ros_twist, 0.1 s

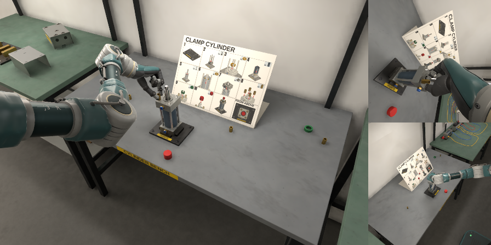R 665 -65 197, -2 -51 -86, 100 -4 0, 2, tips 14 34 125, 16 57 125, 6 45 63, -10 41 57, -22 41 51. Base. Camera 56 -583 771, 61 42 -67, 52 -85 -6

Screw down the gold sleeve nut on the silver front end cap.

twist: {linear: {x: -0.006, y: 0.008, z: -0.001}, angular: {x: -0.08, y: -0.02, z: -0.53}}
gripper: {position: 0.000}
thumb: {thumb_x: 0.000, thumb_y: 0.000, thumb_z: 0.000}
index: {index_x: 0.000, index_y: 0.000, index_z: 0.000}
middle: {middle_x: 0.000, middle_y: 0.000, middle_z: 0.000}
ring: {ring_x: 0.000, ring_y: 0.000, ring_z: 0.000}
little: {little_x: 0.000, little_y: 0.000, little_z: 0.000}
cmd_vel: {linear: {x: 0.000, y: 0.000}, angular: {z: 0.00}}
